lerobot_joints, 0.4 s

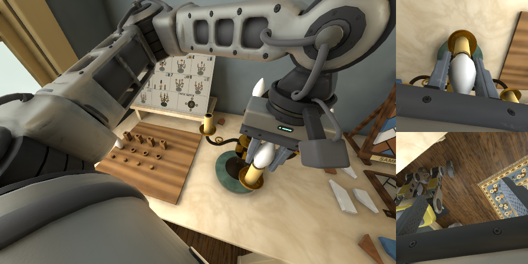R joints 24 116 14 109 129 -115 26, 250 -390 441, 0 0 -100, 0 -100 0, 110. L joints 106 24 -83 119 -71 94 -73, 305 38 285, 1 0 -100, -19 98 0, 33. Torso joints 473. Base. Head 36 44. Camera 106 49 510, 58 43 -69, 59 -80 0
{"right_j1.pos": 23.9, "right_j2.pos": 115.7, "right_j3.pos": 13.8, "right_j4.pos": 109.5, "right_j5.pos": 129.0, "right_j6.pos": -115.0, "right_j7.pos": 26.2, "right_grip.pos": 100, "left_j1.pos": 106.2, "left_j2.pos": 23.7, "left_j3.pos": -83.5, "left_j4.pos": 118.9, "left_j5.pos": -71.1, "left_j6.pos": 94.2, "left_j7.pos": -72.6, "left_grip.pos": 30, "t1.pos": 472.6, "forward.pos": 0.0, "left.pos": 0.0, "turn_left.pos": 0.0, "pan.pos": 36.5, "tilt.pos": 43.7}

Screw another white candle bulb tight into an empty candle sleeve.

{"right_j1.pos": 23.9, "right_j2.pos": 115.7, "right_j3.pos": 13.8, "right_j4.pos": 109.5, "right_j5.pos": 129.0, "right_j6.pos": -115.0, "right_j7.pos": 26.2, "right_grip.pos": 100, "left_j1.pos": 106.2, "left_j2.pos": 23.6, "left_j3.pos": -83.4, "left_j4.pos": 118.8, "left_j5.pos": -71.1, "left_j6.pos": 94.3, "left_j7.pos": -73.3, "left_grip.pos": 46, "t1.pos": 472.6, "forward.pos": 0.0, "left.pos": 0.0, "turn_left.pos": 0.0, "pan.pos": 36.4, "tilt.pos": 43.7}
